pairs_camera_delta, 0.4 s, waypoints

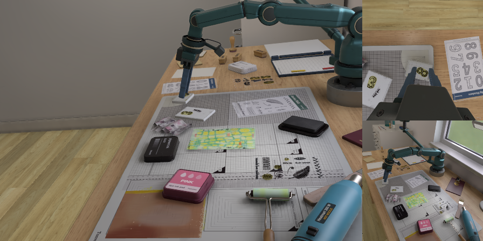R 8 -90 1154, -17 87 47, 25 -42 87, 32. Camera 412, -12 -91 -40

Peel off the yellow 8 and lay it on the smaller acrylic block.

position x=+1 y=+1 z=-1 grip=+15
